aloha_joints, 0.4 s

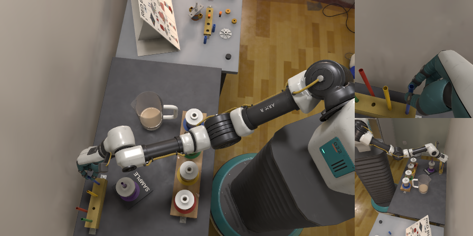R joints 45 5 55 6 -54 40, 716 -254 181, 28 42 -87, 83 -55 0, 0, tips 15 39 124, 16 57 125, 6 44 67, -10 40 60, -21 40 54. Torso joints 444. Base. Camera 509 39 1275, -12 -33 -93, -94 35 0
[0.786, 0.081, 0.956, 0.098, -0.934, 0.707, 0.00, 0.015, 0.039, 0.124, 0.016, 0.057, 0.125, 0.006, 0.044, 0.067, -0.010, 0.040, 0.060, -0.021, 0.040, 0.054, 0.444, 0.000, 0.000, 0.000]

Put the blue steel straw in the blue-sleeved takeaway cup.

[0.832, 0.106, 1.095, 0.164, -1.124, 0.648, 0.00, 0.017, 0.051, 0.120, 0.018, 0.047, 0.121, 0.006, 0.044, 0.064, -0.010, 0.041, 0.057, -0.021, 0.041, 0.052, 0.444, 0.000, 0.000, 0.000]
